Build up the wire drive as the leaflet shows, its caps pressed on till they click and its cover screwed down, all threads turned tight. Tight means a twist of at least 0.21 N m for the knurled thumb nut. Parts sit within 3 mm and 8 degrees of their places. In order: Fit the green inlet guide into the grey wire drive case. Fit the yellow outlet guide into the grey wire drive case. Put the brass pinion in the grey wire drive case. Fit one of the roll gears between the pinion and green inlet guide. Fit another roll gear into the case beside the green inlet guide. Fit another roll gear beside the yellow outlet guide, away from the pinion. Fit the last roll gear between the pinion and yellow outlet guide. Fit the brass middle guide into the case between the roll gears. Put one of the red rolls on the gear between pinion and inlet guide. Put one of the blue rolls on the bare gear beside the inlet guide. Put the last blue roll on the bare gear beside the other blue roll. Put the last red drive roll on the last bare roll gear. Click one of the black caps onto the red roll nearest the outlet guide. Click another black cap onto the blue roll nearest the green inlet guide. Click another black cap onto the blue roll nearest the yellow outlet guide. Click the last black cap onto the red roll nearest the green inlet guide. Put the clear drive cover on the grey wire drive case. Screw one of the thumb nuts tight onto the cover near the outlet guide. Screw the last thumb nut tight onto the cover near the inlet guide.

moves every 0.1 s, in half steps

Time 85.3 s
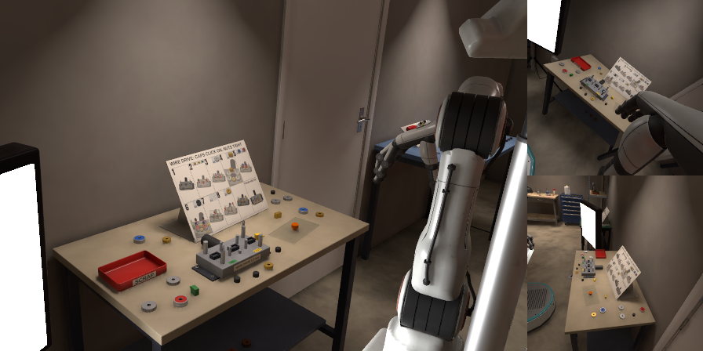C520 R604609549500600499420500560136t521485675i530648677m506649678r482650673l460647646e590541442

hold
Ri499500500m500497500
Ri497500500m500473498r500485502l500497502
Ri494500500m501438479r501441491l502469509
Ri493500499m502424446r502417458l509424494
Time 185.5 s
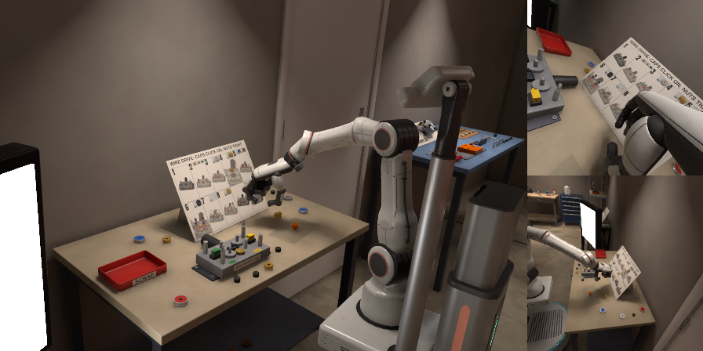C520 R511674656494600502402493520019t524539655i524595657m508562605r486557594l470556584e596581567

R538500601500496500500
R539500602500496500500
R540500601
R539498600502498499500
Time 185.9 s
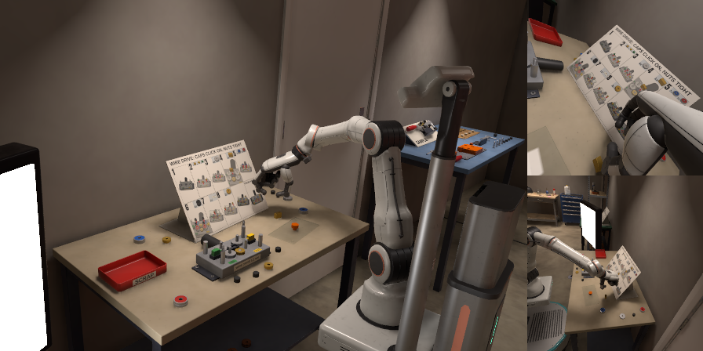C520 R518674675494600501402493517019t524539655i524595657m508562605r486557594l470556584e593586584

R538500598502496499500
R539500602
R540504601500498500500
R538508598500496500500
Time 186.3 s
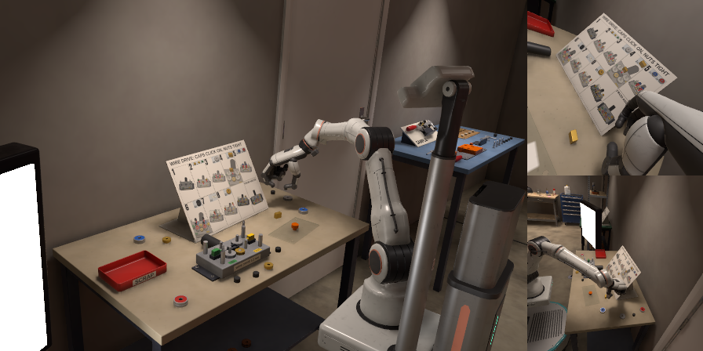C520 R528675700494600500401494515019t524539655i524595657m508562605r486557594l470556584e592596602

R536516594
R534522591503498501500
R533530589503498501500
R530542580
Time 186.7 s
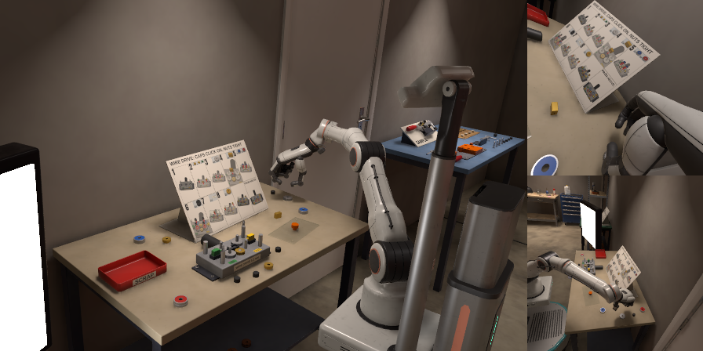C520 R536680720494600500401494512019t524539655i524595657m508562605r486557594l470556584e592614620

R526548564
R514548540
R508538521502500499500
R502518508
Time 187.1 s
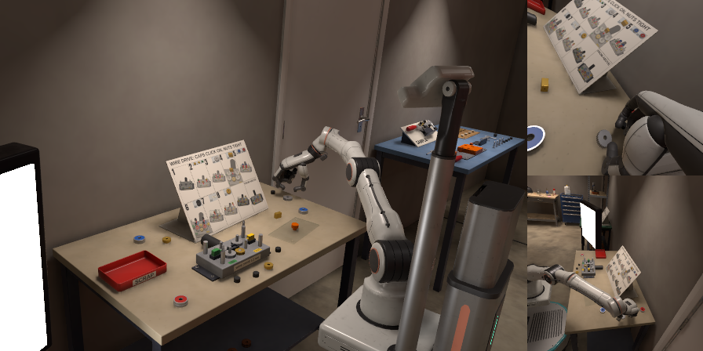C520 R540690731494600500401494512019t524539655i524595657m508562605r486557594l470556584e593629630

hold
R498496497503500501500
hold
hold
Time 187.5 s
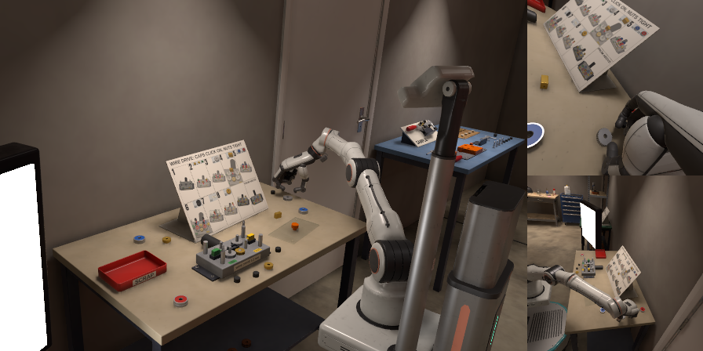C520 R540691731494600500401494512019t524539655i524595657m508562605r486557594l470556584e593629630

R495514491t499495500i499504500
R488528484
R489532485
R496524493
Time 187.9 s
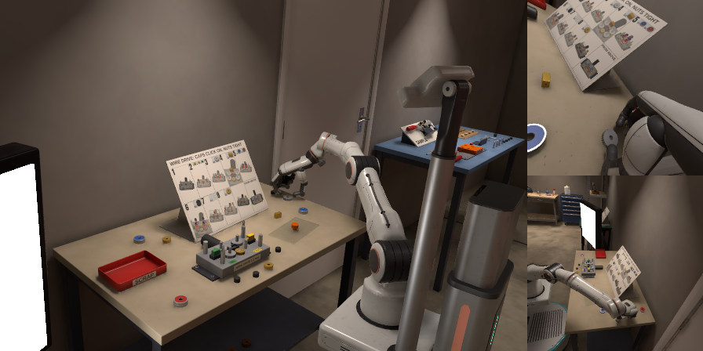C520 R538695729494600500401494512025t524534655i523599657m508562605r486557594l470556584e592627628

R501512497
hold
hold
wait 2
R501496497
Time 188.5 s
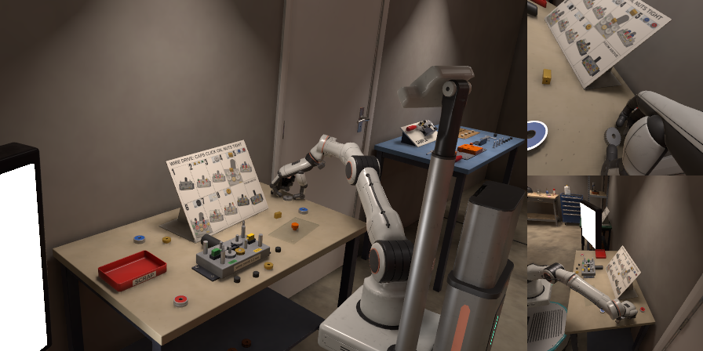C520 R538698729494600501401494512026t523534655i523599657m508562605r486557594l470556584e592627628

R500496496
R500496496
hold
hold
Rt501507500i501497500
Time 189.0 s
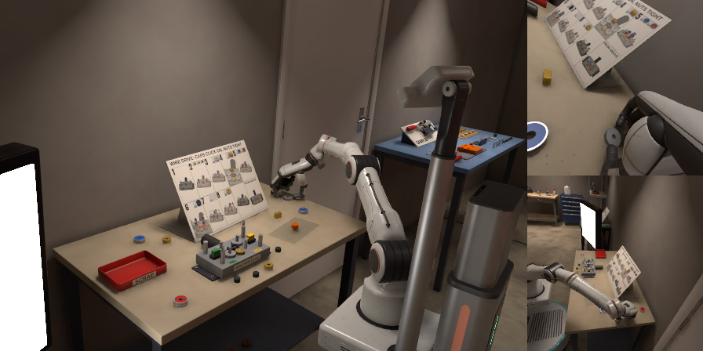C520 R538697729494600501401494512026t523534655i523599657m508562605r486557594l470556584e592626628

Rt501509500i501494500
Rt500503500
Rt500498499i501494499
Rt500499498i500497498
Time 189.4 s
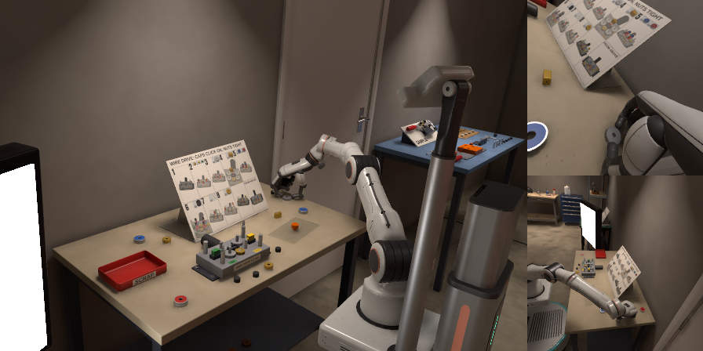C520 R538697729494600501401494512018t524538655i524594657m508562605r486557594l470556584e592626628

Rt500502498i500497498m500500498r500500498l500500498
Rt500504499i500497499m501500496r500501496l500501497
hold
Rm500500497r500501497l500500498
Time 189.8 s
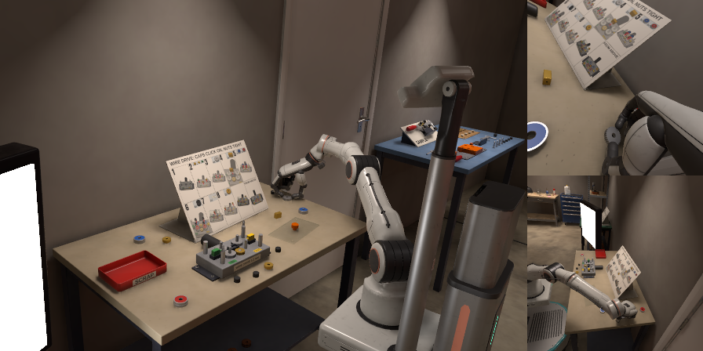C520 R538697729494600501401494512017t524539654i524592656m509562601r486558590l470556581e592626628

hold
Rt501504499i501497499
R501496497i501496499m500500499l501500499
R500486496
R499472494t500505499i500495498m500500498r500500498l501501498
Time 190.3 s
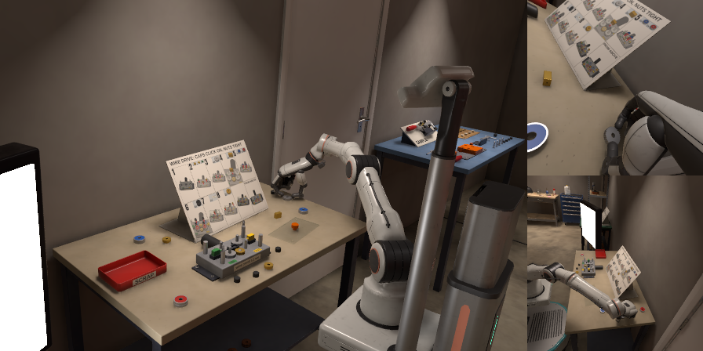C520 R538697729494600500401494512017t524539654i525592656m509562600r486558589l470556580e592626628

R497456488t500506499i500494498
R494446478t500507498i501493498m500500498r500500498
R487436454t501508497m500500498r500501498l500500499
R481432432t501509497i502492497l500500499
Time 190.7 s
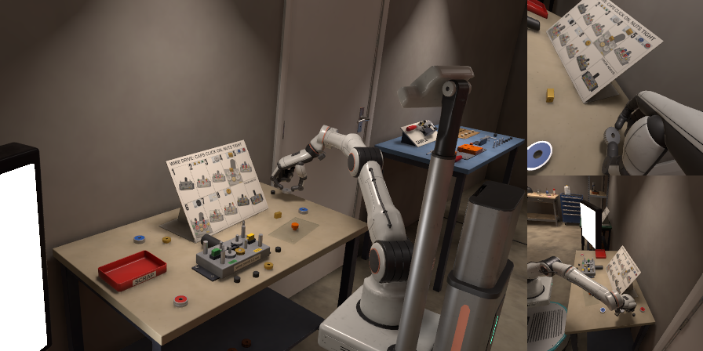C520 R536684722494600501401494512016t524540655i524592657m509562597r486559586l470557578e592617623

R476436415500498500500i502491496m500501498l500501498
R474448407499496498500
R471458399t501511496i501489495m500501498r499500498
R470464397497496499500
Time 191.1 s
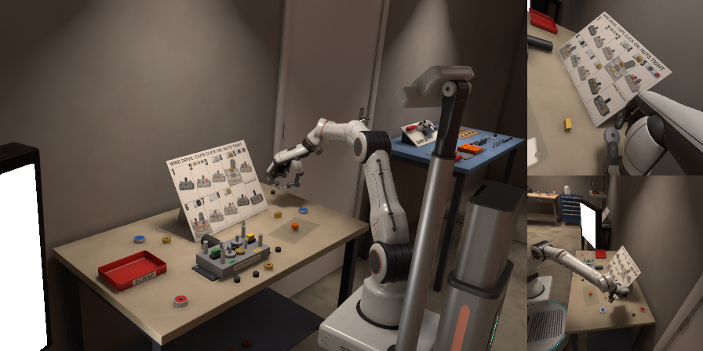C520 R530675704494600501401494510017t524540655i524592657m509563595r486559585l469558577e592599606

R471470394
R468476394497496499500t501513496i502488495m500500498r500501498l500500499
R468482394
R471486394497496499500t501514495i502486494m500500498r500501498l501501498
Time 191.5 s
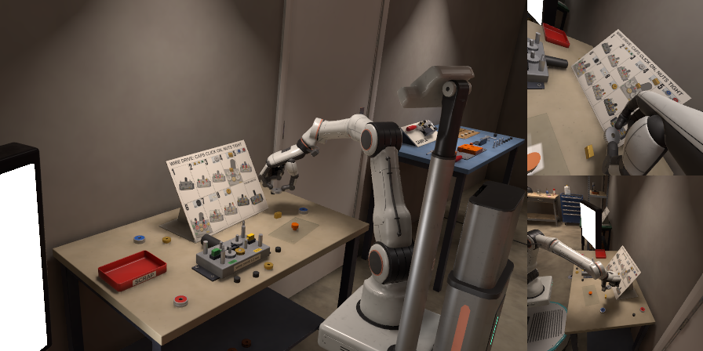C520 R523670679494600501401494508017t524540655i524592657m509563593r486560583l469558575e593588587

R471490394
R470494393498496501500t502515494i503485493m500500498r500501498
R469496391
R470496393497496499500t502516494i503484493m500501498r500501498l500500499
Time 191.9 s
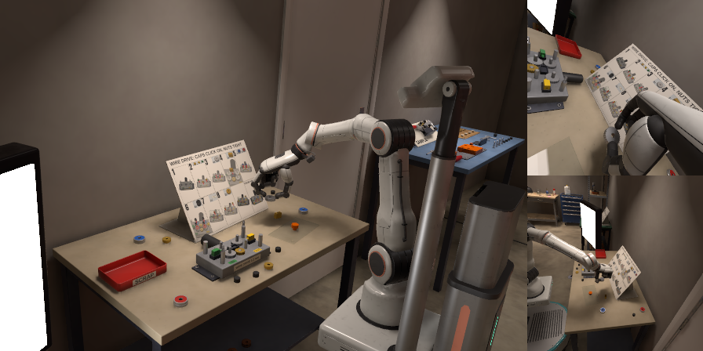C520 R516669656494600501400494506017t524540655i524592657m509563591r486560581l469559574e596582571

R469496391
R470498393
R470498393498496501500
R470498393
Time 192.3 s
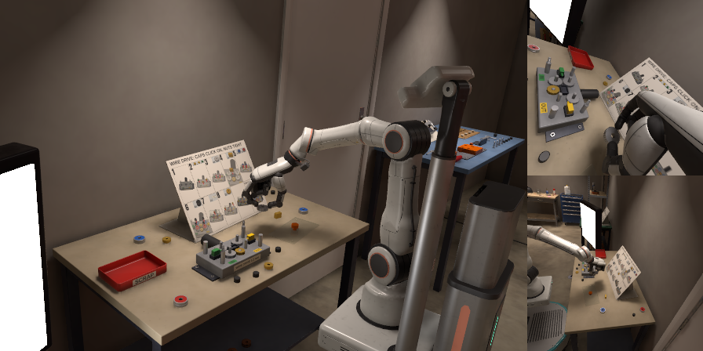C520 R510669635495600501400495504017t524540655i524592657m509564590r486561580l469559573e602579556

R470496393498496501500
R469496391t501516493i503484492m500500499l500501499
R468498394498496501500
R470500397
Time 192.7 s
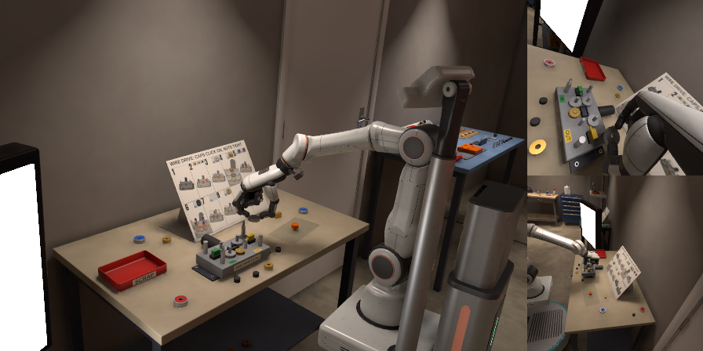C520 R502669610495600501400495502017t524540655i524592657m509564589r486561580l468560572e610579546

R472508405
R476518415
R484526440
R493526467
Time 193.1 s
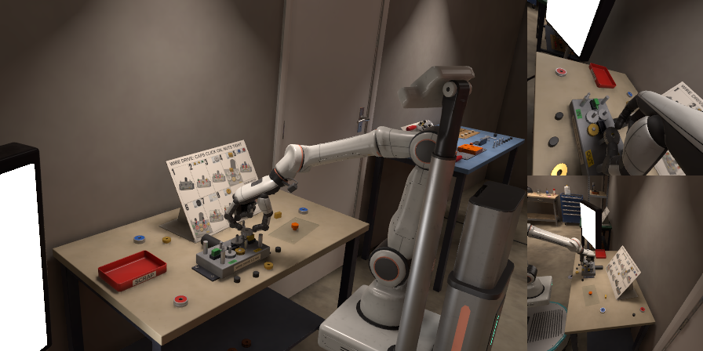C520 R498673595495600501400495502017t524540655i524592657m509564589r486561580l468560572e615580544

R496516486
hold
hold
hold
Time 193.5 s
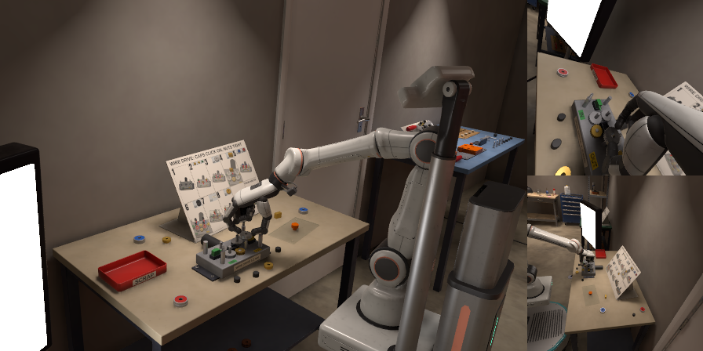C520 R497675593494600500400494502017t524540655i524592657m509564589r486561580l468560572e615580544

hold
hold
R502500503
hold
hold
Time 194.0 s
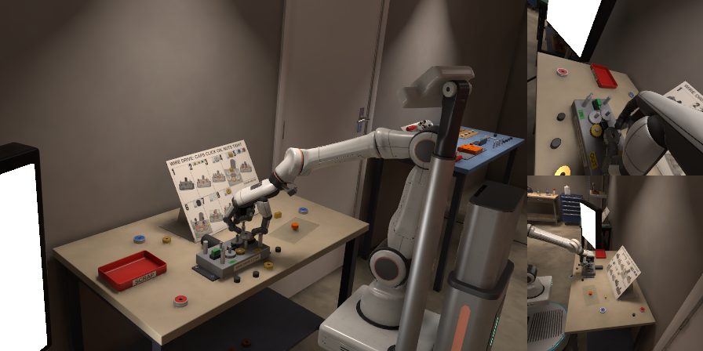C520 R497675593494600500400494502017t524540655i524592657m509564589r486561580l468560572e615580544

hold
R502506503
R504512507
R503514505
R503510501
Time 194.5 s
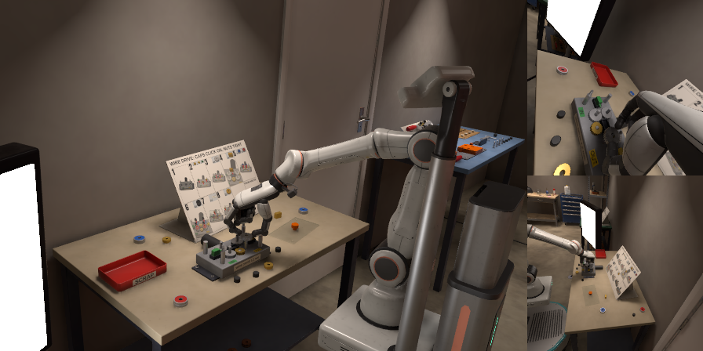C520 R498678594494600500400494502017t524540655i524592657m509564589r486561580l468560572e614579545

R502508499
R500508500
R500510500
R503514501
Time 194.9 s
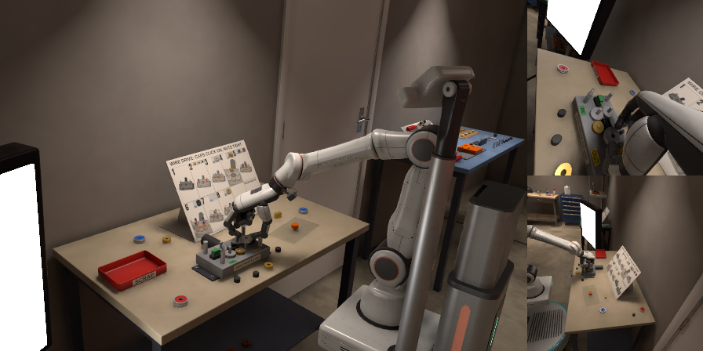C520 R497680594494600500400494502017t524540655i524592657m509564589r486561580l468560572e613579545

R503516501
R503516501
R502516499
R501516502
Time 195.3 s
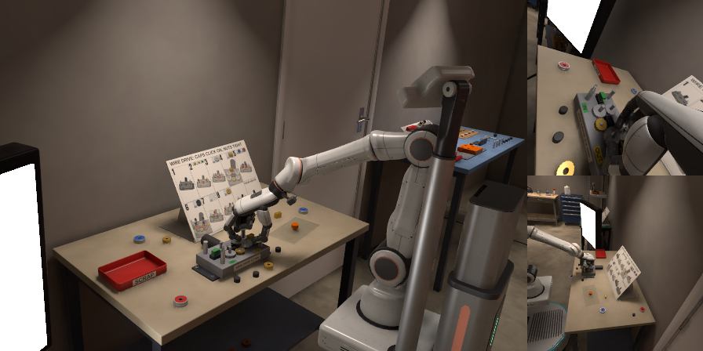C520 R498684594494600500400494502017t524540655i524592657m509564589r486561580l468560572e612579546

hold
R503502501
hold
hold
